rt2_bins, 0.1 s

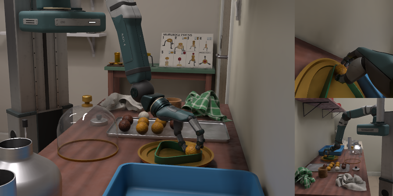R 738 29 54, 44 1 -90, 90 2 44, 40, tips 15 19 125, 21 73 125, 4 74 125. Camera 1352 -769 419, -69 69 -22, 70 71 1

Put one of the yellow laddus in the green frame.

0 126 129 136 128 128 128 120 128 128 128 128 128 128 128 128 128
